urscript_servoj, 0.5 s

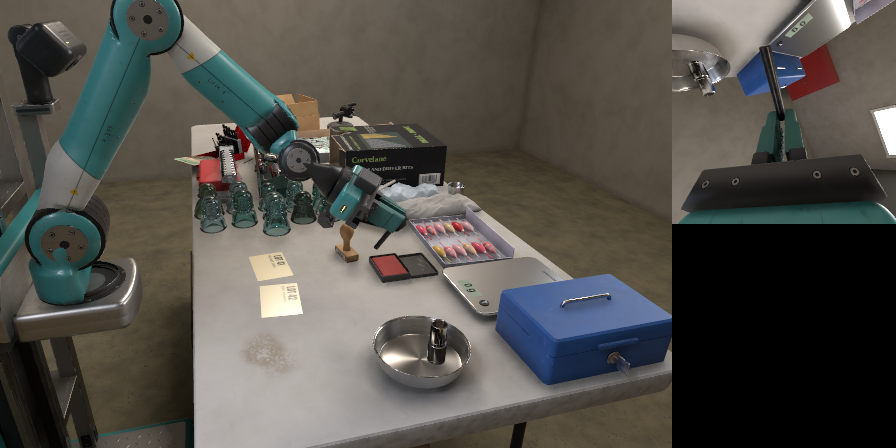R joints -3 22 122 24 -19 -142, 752 -178 183, 79 -35 -50, 51 83 23, 7. Torso joints 531. Camera 455 -920 538, 23 88 -42, 97 -25 0
servoj([-0.0520, 0.3822, 2.1339, 0.4273, -0.3395, -2.4721])
rq_move(236)
set_torso([0.531])

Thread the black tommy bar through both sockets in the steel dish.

servoj([0.1883, 0.5871, 2.1089, 0.6251, -0.9050, -2.3808])
rq_move(254)
